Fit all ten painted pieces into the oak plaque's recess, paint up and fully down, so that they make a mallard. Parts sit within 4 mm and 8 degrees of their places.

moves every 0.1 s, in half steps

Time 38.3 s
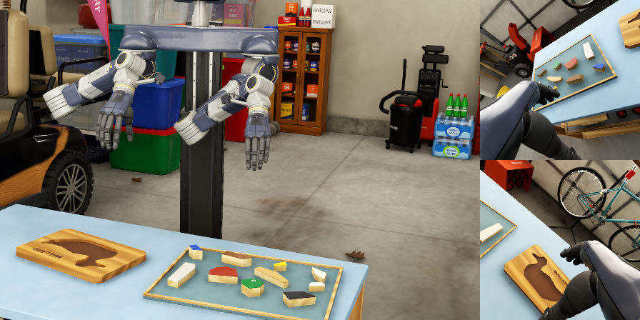C515 R422605673503600495478496403096t515488623i521606624m504606625r487607622l472604602e363589735 L513623700500600500503500600096t515512623i521394624m504394625r487393622l472396602e463612761

R501498502 L501500502
L506500504499500498500
L526506505497500488500e501500502
L556512512498500473500e499500507
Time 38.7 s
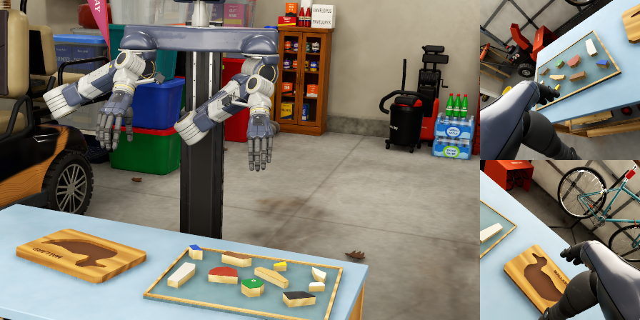C515 R421605673503600495478496403096t515488623i521606624m504606625r487607622l472604602e363589735 L515624701504600499503500600096t515512623i521394624m504394625r487393622l472396602e463612761

R503498503 L587516523501502454500e499504513
L615516538506504439500e499506518
L632508555512504428500e498506522
L636494566518506422500e499508524
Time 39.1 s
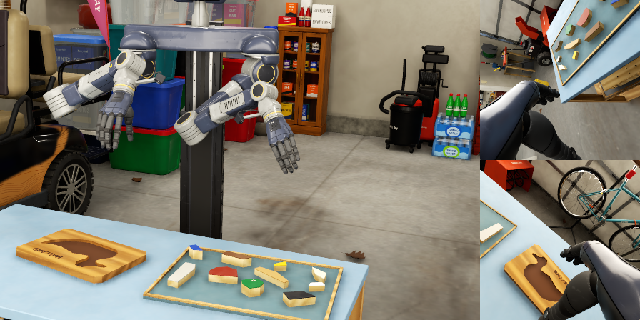C515 R422605673503600495478496403096t515488623i521606624m504606625r487607622l472604602e363589735 L544626710551586504504492600096t515512623i521394624m504394625r487393622l472396602e462613765

L626482572525506423500e499508524
L606472570529504432500e500506522
L577470557525504449500e500504515
L545480536517502467500e500502511
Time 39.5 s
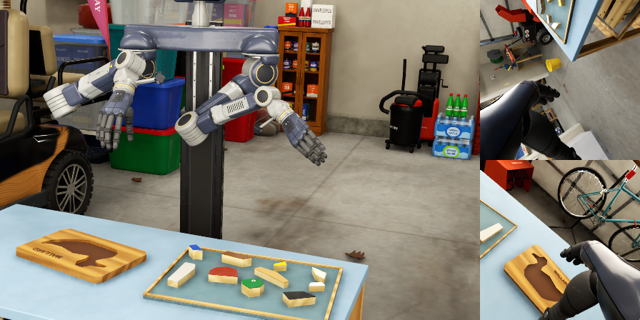C515 R422605673503600495478496403096t515488623i521606624m504606625r487607622l472604602e363589735 L564620723582556514501474597096t515512623i521394624m504394625r487393622l472396602e462614768

L519490516e499502507
Le501500502
L501500502500500500500
hold
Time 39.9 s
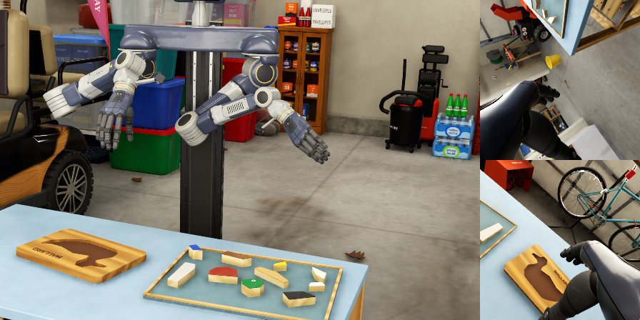C515 R422605673503600495478496403096t515488623i521606624m504606625r487607622l472604602e363589735 L566619724585550516499471596096t515512623i521394624m504394625r487393622l472396602e462614769

hold
Ri499500500m500495500r500499500
Ri497500500m500471496r500482501l500495503
Ri495500500m501446477r501452490l503467506
Ri495500500m502447460r502437461l507440489
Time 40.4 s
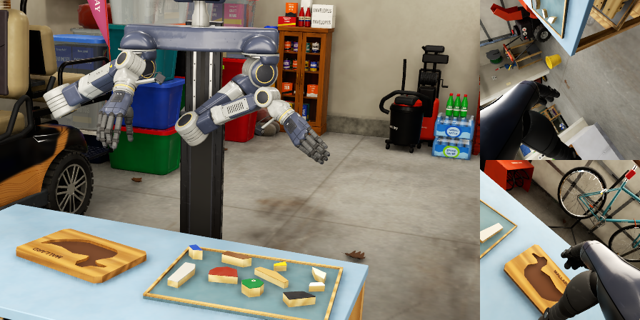C515 R422605673503600495478496403087t515488623i518605624m504576620r488585622l472595607e363589735 L566619724585550516499471596096t515512623i521394624m504394625r487393622l472396602e462614770

Rm502468455r502456449l507442460
Rr501482461l502470454
Rm500499489r501498480l500494469
Rm500500496l501501489
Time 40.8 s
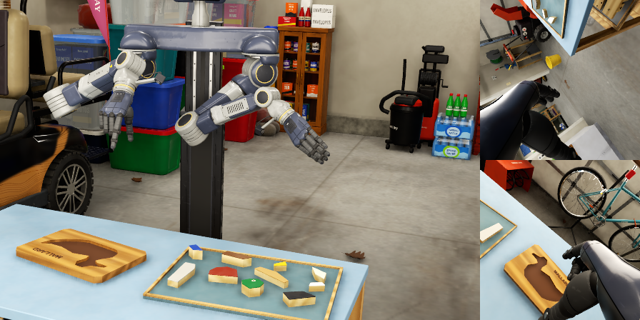C515 R422605673503600495478496403072t515488623i515605624m506544576r490540571l478539564e363589735 L566619724585550516499471596096t515512623i521394624m504394625r487393622l472396602e462614770

Rr500500495l501500496
Rt500502501i500494502m500499499r500500498
Rt500511502i500484502
R501496502t500512501i500484501
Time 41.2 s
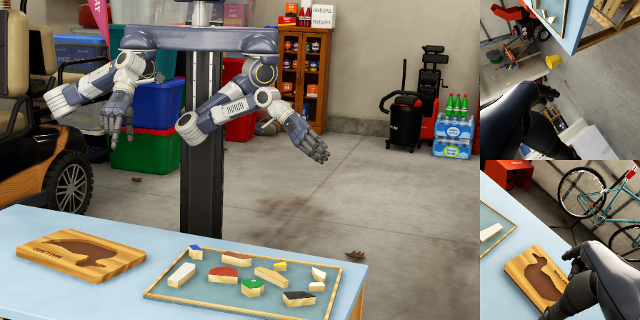C515 R422605673503600495478496403066t515490624i515599626m506544575r490540566l479539560e363589735 L566619724585550516499471596096t515512623i521394624m504394625r487393622l472396602e462614770

Rt500513501i500489500
Ri500491499
Ri500488500
Rt500502498i500488500
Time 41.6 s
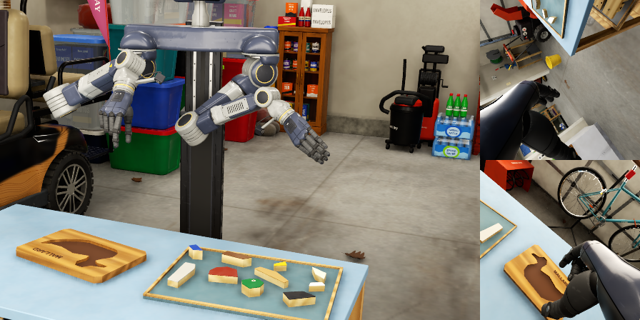C515 R422605673503600495478496403044t515504625i515582625m506543575r490540566l479539560e363588735 L566619724585550516499471596096t515512623i521394624m504394625r487393622l472396602e462614770

Rt500507499i500488500
Rt500510500i500495500
R503498503t500511500i500495500
R504496505t500511500i500496500
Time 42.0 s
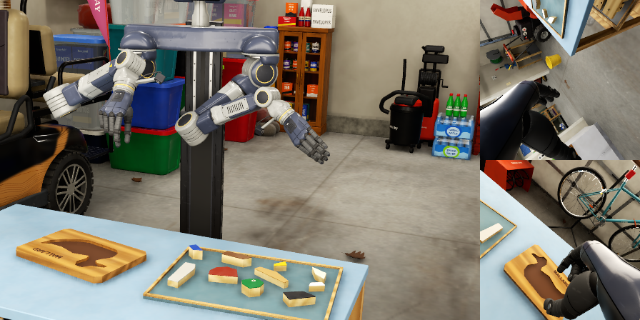C515 R422605673503600495478496403032t515511625i515573625m506543574r490540566l479539560e363588735 L566619724585550516499471596096t515512623i521394624m504394625r487393622l472396602e462614770

Rt500510500
Rt500501500i500496500
Rt500511498i501486497m500500498r500500498l500501498
Rt500504500i499500500m500501500r500500499l501500500
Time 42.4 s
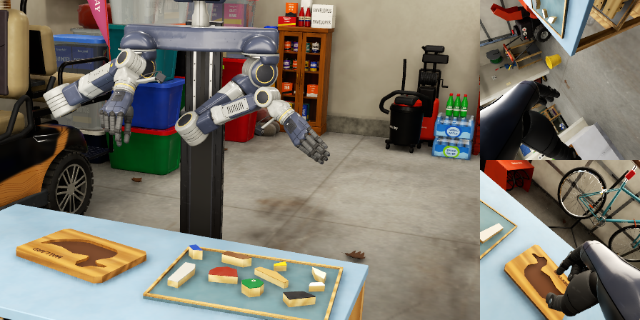C515 R422604674503600495478496403021t515520625i516568625m506543574r490540566l479539560e363588735 L566619724585550516499471596096t515512623i521394624m504394625r487393622l472396602e462614770

Rt501511498i501493498m500500499r500500499l500500499 B501500502
Rt500499500i499507501m500500501r500500501l500500501 B505502509
B510504520
Rt499496501 B516506532
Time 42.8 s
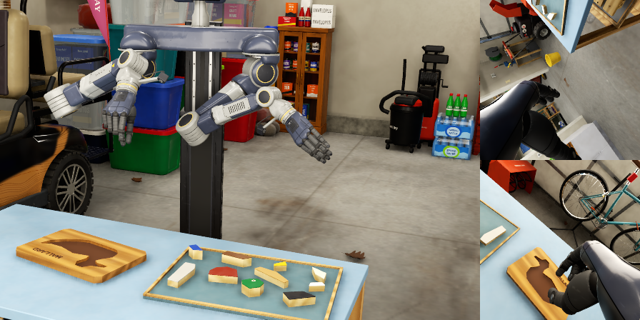C515 R426604671504600495481496402013t516526624i516566625m506543574r490540566l478539559e366588730 L569618726585550518497471596096t515512623i521394624m504394625r487393622l472396602e464614767

B522508543
B528511553
B532513562
B535514568
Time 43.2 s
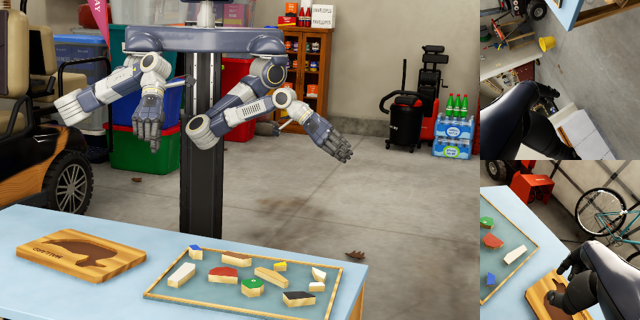C515 R452605654504600496496496400016t515524624i515568625m506543574r490540566l478539559e383588703 L585619731581550531482471594096t515512623i521394624m504394625r487393622l472396602e475615756

B537515573
B538517576
B538517576
B538516575
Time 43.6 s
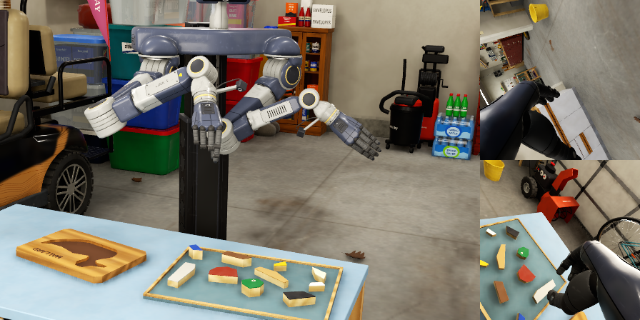C515 R494605638505600497519496402016t515524624i515568625m506543574r490540566l478539559e416588670 L606619743571550549461471587096t515512623i521394624m504394625r487393622l472396602e493615742

B536515572
B534514567
B531513560
B526511552
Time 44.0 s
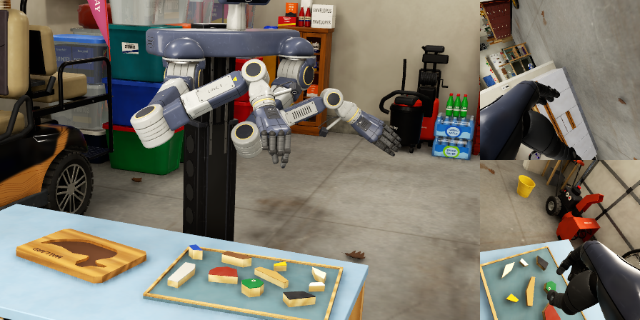C515 R534605633505600498539496408016t515524624i515568625m506543574r490540566l478539559e451588648 L622619758560550563444471577096t515512623i521394624m504394625r487393622l472396602e511614734

B521508543
B516506532
B510504519
B504501508
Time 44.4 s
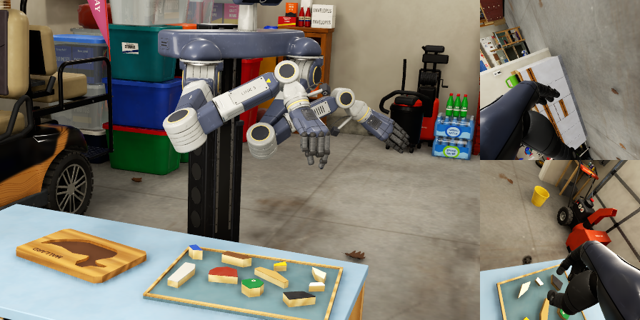C515 R553604633505600499548496412016t515524624i515568625m506543574r490540566l478539559e469588640 L628619767553550568436471571096t515512623i521394624m504394625r487393622l472396602e521614732

hold
hold
hold
hold
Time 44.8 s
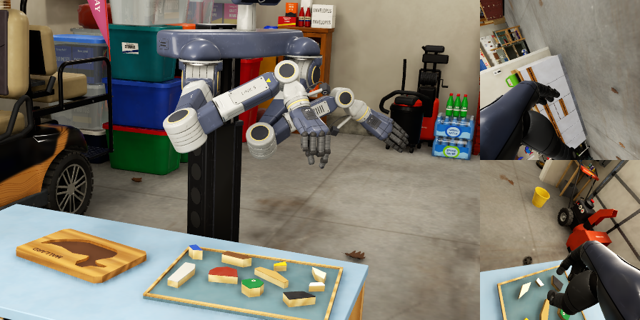C515 R554604633506600498548496413016t515524624i515568625m506543574r490540566l478539559e469588639 L628618767553550568436471571096t515512623i521394624m504394625r487393622l472396602e521614732

hold
hold
hold
hold
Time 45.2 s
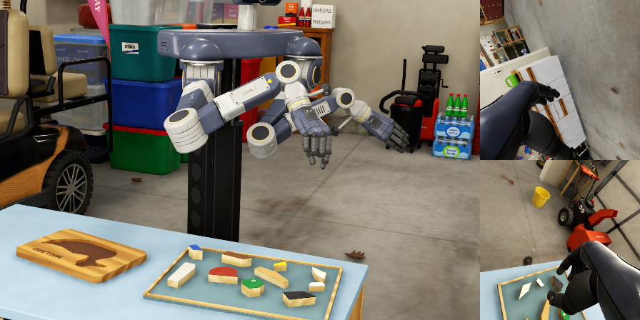C515 R554604633506600499548496413016t515524624i515568625m506543574r490540566l478539559e470588639 L628619767553550568436471571096t515512623i521394624m504394625r487393622l472396602e521614732

R501498502
R504494500499500498500
R508486499499498496500
R514476497496498495500e515502500
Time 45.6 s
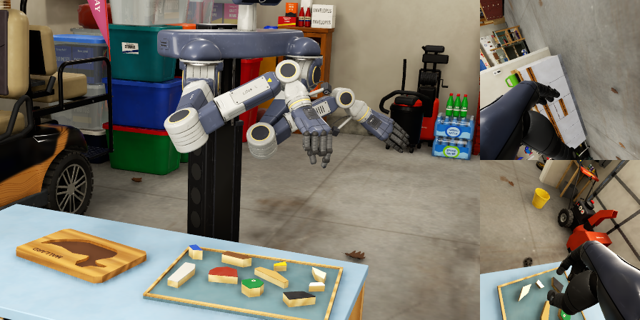C515 R555603633507600498549495413016t515524624i515568625m506543574r490540566l478539559e470588639 L628619767553550568436471571096t515512623i521394624m504394625r487393622l472396602e521614732

R520468496494496491500e520510503
R526462494494496490500e525510503
R527454491493496488500e529508503
R530446490492496486500e536510505
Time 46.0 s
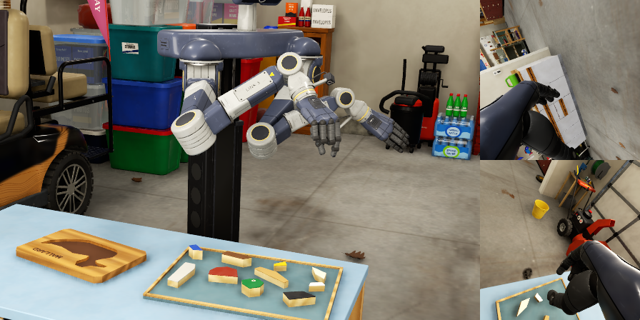C515 R561595631515599494551487415016t515524624i515568625m506543574r490540566l478539559e475590640 L628619767553550568436471571096t515512623i521394624m504394625r487393622l472396602e521614732

R530440488492496486500e542512507
R529434486491496484500e544512508
R528432484493496481500e548512511
R527432482493496481500e551514514
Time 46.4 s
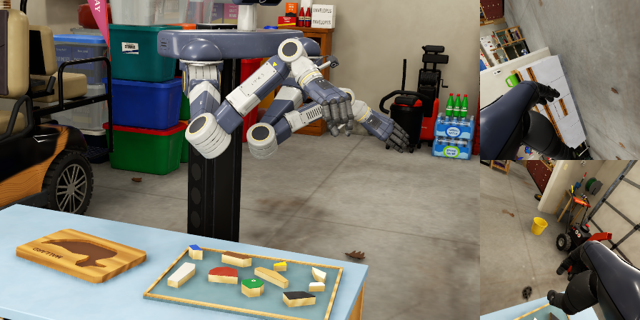C515 R568581627527596490551477417016t515524624i515568625m506543574r490540566l478539559e485592642 L628619767553550568436471571096t515512623i521394624m504394625r487393622l472396602e521615732

R523436478495498483500e555514519
R519442477498498484500e557516522
R514448475498498484500e558516526
R510458472500500485500e560516530
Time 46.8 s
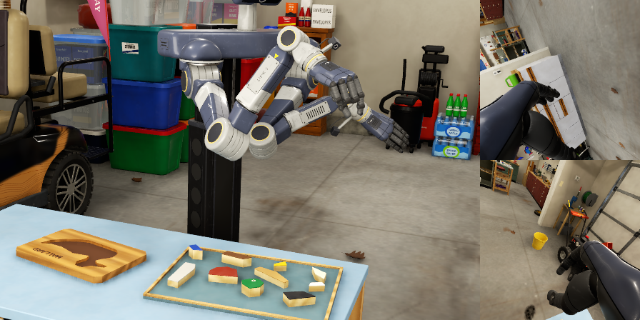C515 R573568621539592488550469419016t515524624i515568625m506543574r490540566l478539559e497595646 L628619767553550568436471571096t515512623i521394624m504394625r487393622l472396602e521614732

R510472470504500488500e561514534
R510488470507500491500e561514540
R508504471509500494500e561514544
R508518473511498496500e558514548
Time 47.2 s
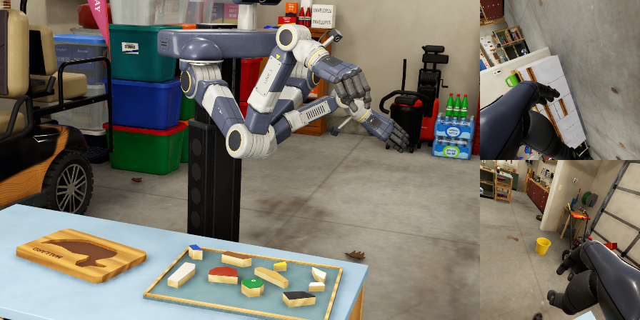C515 R575565614545589494548470417016t515524624i515568625m506543574r490540566l478539559e511598655 L628619767553550568436471571096t515512623i521394624m504394625r487393622l472396602e521614732

R510534477513498499500e555514551
R511548478513500501500e551512553
R510558477513504501500e548512556
R507566475513508501500e545510557
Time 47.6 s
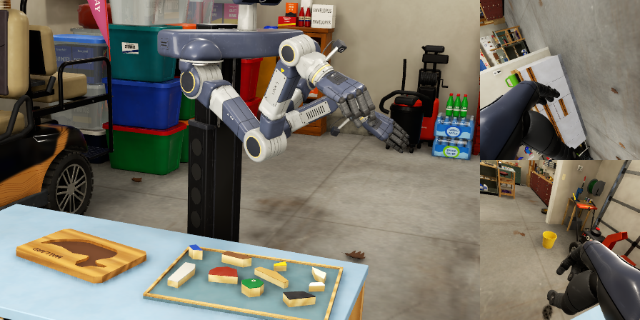C515 R577573609546589503548478415016t515524624i515568625m506543574r490540566l478539559e522600666 L628619767553550568436471571096t515512623i521394624m504394625r487393622l472396602e521614732

R502572473512514502500e541508559
R494576470508520503500e537508559
R487580468505524507500e532508558
R480586471504526511500e529506555
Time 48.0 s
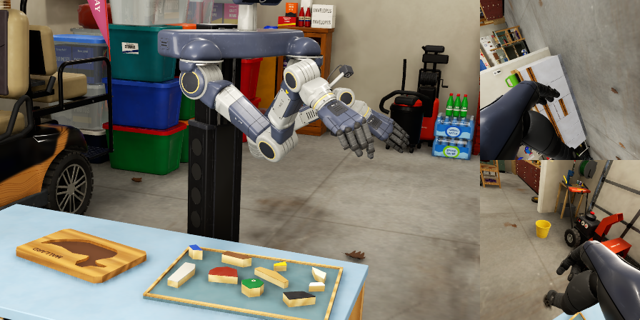C515 R577592602544590505537487408016t515524624i515568625m506543574r490540566l478539559e531602679 L628619767553550568436471571096t515512623i521394624m504394625r487393622l472396602e521614732

R471590477503528514500e524504555
R465592484503526518500e519504553
R462592492502522521500e516504550
R463590500500518522500e514504546
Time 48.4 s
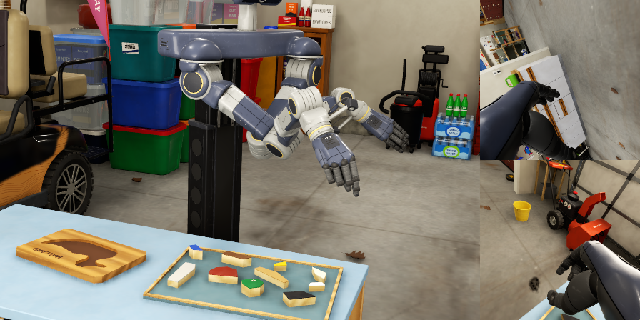C515 R570613598532595501521494402016t515524624i515568625m506543574r490540566l478539559e535603690 L628619767553550568436471571096t515512623i521394624m504394625r487393622l472396602e521614732

R464584506501514523500e511504543
R466578512501510523500e508502540
R467572515501508523500e506500536
R471564518500506522500e505502533
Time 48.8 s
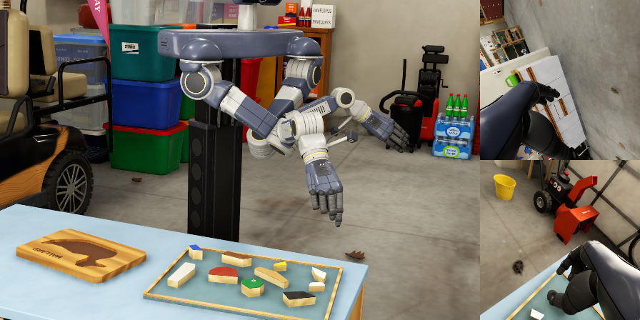C515 R562632600516599500514498401016t515524624i515568625m506543574r490540566l478539559e537604700 L628619767553550568436471571096t515512623i521394624m504394625r487393622l472396602e521614732

R473554518499504520500e504502526
R476544516500502517500e502500521
R482534514501500513500e502500514
R486526512500500511500e501500513
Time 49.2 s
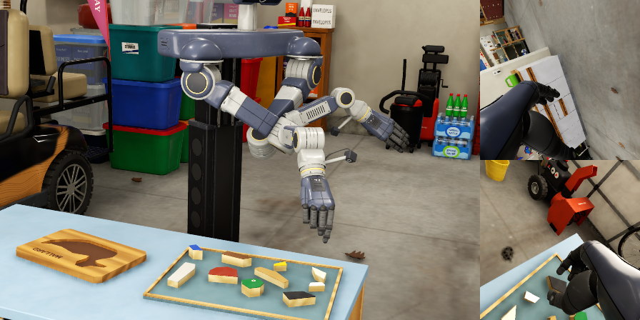C515 R557642603503600500512500401016t515524624i515568625m506543574r490540566l478539559e538604705 L628619767553550568436471571096t515512623i521394624m504394625r487393622l472396602e521614732

R490516508e500500506
R495506504
hold
hold
R499500503
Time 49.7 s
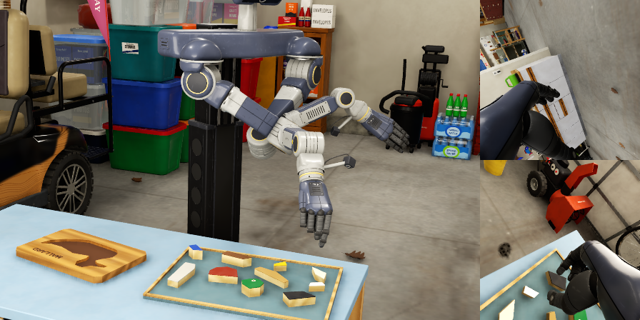C515 R555645604500600500512500401016t515524624i515568625m506543574r490540566l478539559e538604706 L628619767553550568436471571096t515512623i521394624m504394625r487393622l472396602e521614732

R499506503e501506497 L498508501e501508497
R499520503e501520497 L499522503e501524497
R498536501e501536497 L499536503e500536500
R500548500e497544497 L498548501e496542506
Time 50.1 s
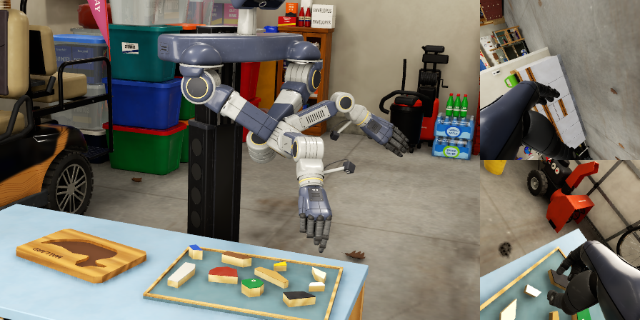C515 R555650604500600500512500401016t515524624i515568625m506543574r490540566l478539559e538609706 L628623767553550568436471571096t515512623i521394624m504394625r487393622l472396602e521619732

R498550501501500502500e497546497 L498550501e494544507
R498544501e499542498 L498546501e499542503
R499538503e499540498 L498540501e501540497
R499538503e500540500 L498538501e503540497
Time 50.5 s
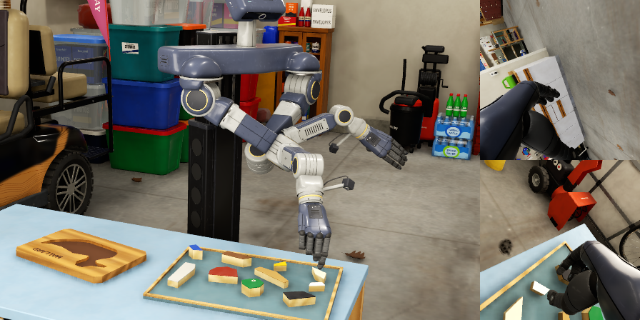C515 R555660604500600500512500401016t515524624i515568625m506543574r490540566l478539559e537618706 L628634767553550568436471571096t515512623i521394624m504394625r487393622l472396602e520628733

R498538501e500540500 L499538503e503540497
R498530501e504536499 L499532503e508538493
R498514501e504524499 L498516501e509526490
hold
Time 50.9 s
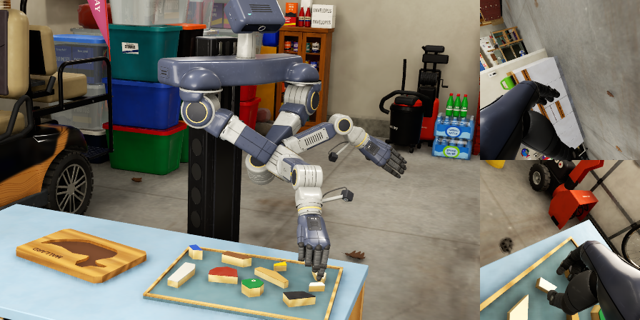C515 R555667604500600500512500401016t515524624i515568625m506543574r490540566l478539559e538626706 L628641767553550568436471571096t515512623i521394624m504394625r487393622l472396602e521636732

hold
L499500503
hold
hold
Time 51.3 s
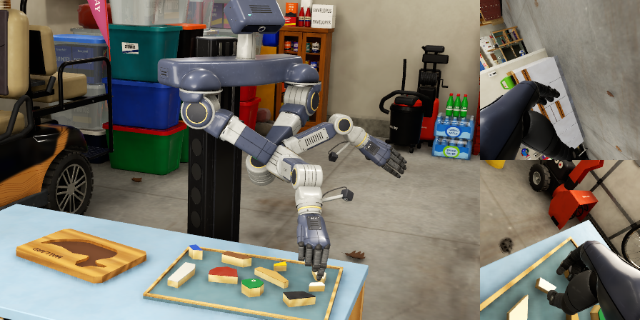C515 R555666604500600500512500401016t515524624i515568625m506543574r490540566l478539559e538626706 L628640767553550568436471571096t515512623i521394624m504394625r487393622l472396602e521636732

R499510503
R499524503499498498500
R499528503
R499526503
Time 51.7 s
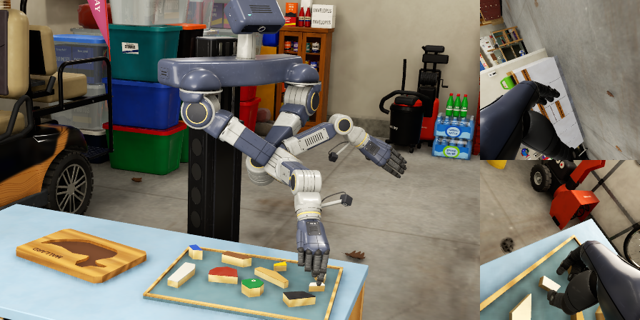C515 R555671604500600500513500401016t515524624i515568625m506543574r490540566l478539559e536628706 L628640767553550568436471571096t515512623i521394624m504394625r487393622l472396602e521636732

R499522503
R499520503
R499518503
R500518500
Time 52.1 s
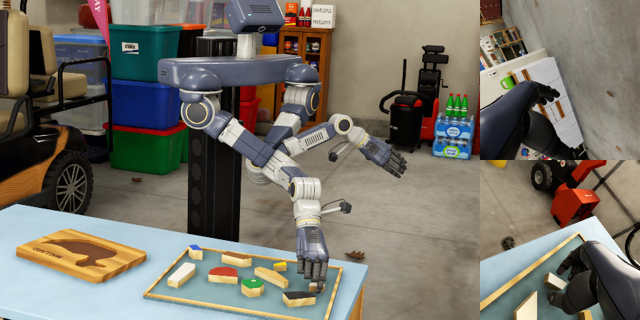C515 R555675605500600500513500401016t515524624i515568625m506543574r490540566l478539559e535630706 L628640767553550568436471571096t515512623i521394624m504394625r487393622l472396602e521636732

R500514500
R498510501
R498512501
hold
Rt501501500i500501500
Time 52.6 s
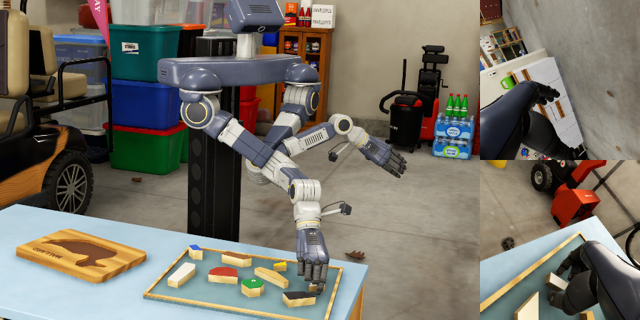C515 R555676604501600500513500401017t515524624i515568625m506543574r490540566l478539559e535630706 L628640767553550568436471571096t515512623i521394624m504394625r487393622l472396602e521636732

Rt501502500
Ri500502501
R499504503
R499494503t501505500i500498500r500500499
R501492502501502502500t500500501i500501500r500501500
R501492502t500499500r500501500
